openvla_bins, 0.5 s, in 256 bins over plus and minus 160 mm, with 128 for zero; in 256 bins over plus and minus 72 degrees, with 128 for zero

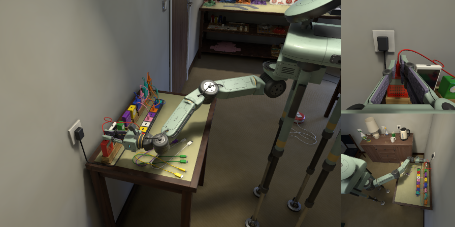R -278 99 1118, -97 -12 22, 25 -57 78, 10. Base. Camera 872, 0 -81 -58

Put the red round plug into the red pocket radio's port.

128 131 130 128 128 128 52 128 128 128
